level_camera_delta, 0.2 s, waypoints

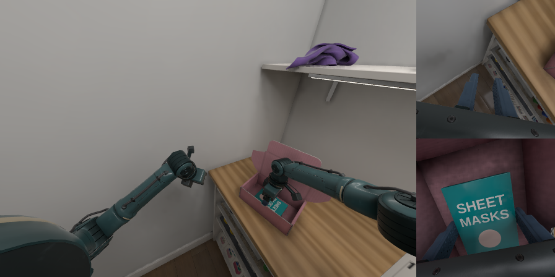R 279 568 395, 0 100 0, -75 -1 -66, 90. L -50 461 422, 17 87 47, 94 0 -35, 25. Base. Head 19 31. Camera 592, 0 51 86, 100 0 0

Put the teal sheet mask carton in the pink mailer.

R500507501500500500494 L500500500 B500500500
